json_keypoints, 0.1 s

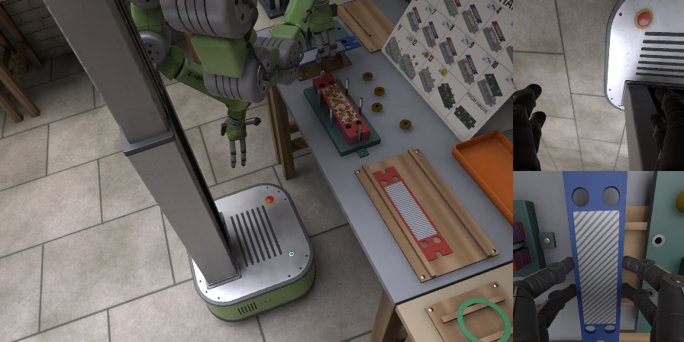R 393 163 857, 0 -2 -100, 0 100 -2, 50, tips 19 -33 146, 18 33 146, -18 33 146, -18 -33 146. L 66 216 525, -24 12 -96, -2 -99 -12, 126, tips 18 74 147, 18 -74 147, -18 -74 147, -18 74 147. Base. Camera 22 -769 1601, 7 62 -78, 94 -30 -15
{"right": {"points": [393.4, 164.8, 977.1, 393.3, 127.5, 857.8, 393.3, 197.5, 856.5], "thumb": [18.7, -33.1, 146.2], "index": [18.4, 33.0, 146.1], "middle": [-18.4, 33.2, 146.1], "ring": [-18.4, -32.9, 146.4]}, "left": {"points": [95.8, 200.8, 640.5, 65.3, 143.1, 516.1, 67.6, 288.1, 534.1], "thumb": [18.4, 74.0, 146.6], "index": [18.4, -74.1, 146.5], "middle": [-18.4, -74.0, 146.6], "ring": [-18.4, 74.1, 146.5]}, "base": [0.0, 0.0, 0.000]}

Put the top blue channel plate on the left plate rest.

{"right": {"points": [392.8, 162.4, 956.4, 393.2, 134.3, 836.5, 393.4, 189.7, 836.3], "thumb": [18.7, -15.5, 141.7], "index": [18.4, 7.5, 138.8], "middle": [-18.4, 7.6, 138.9], "ring": [-18.4, -8.0, 139.1]}, "left": {"points": [95.7, 200.3, 640.7, 65.1, 142.6, 516.3, 67.4, 287.6, 534.3]}, "base": [0.1, -0.1, 0.000]}
